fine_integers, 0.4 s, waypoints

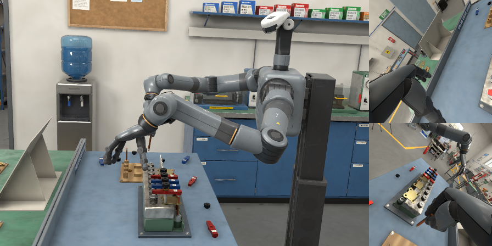R 568 26 238, 9 2 -100, -19 98 0, 0, tips 16 39 123, 24 53 125, 6 49 123, -13 42 57. L 542 540 269, 5 16 -99, -96 26 -1, 96, tips 17 13 122, 29 -106 123, 6 -107 125, -18 -107 121. Base. Camera 222 1826 719, 11 -97 -23, -99 -13 5
56827,2643,23750,-2860,30396,107,0,1640,3881,12308,2404,5339,12506,560,4927,12331,-1348,4213,5692,54155,53994,26905,-18180,23832,1474,9600,1687,1263,12196,2906,-10598,12349,560,-10691,12459,-1799,-10702,12099,0,0,0

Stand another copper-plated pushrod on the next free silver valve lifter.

50101,9294,27473,-6190,29925,315,38,1748,4481,12118,2401,4813,12311,560,4738,12247,-1338,4225,5694,54152,53999,26891,-18180,23834,1479,9600,1684,1262,12196,2906,-10597,12349,560,-10689,12459,-1799,-10703,12099,0,0,5
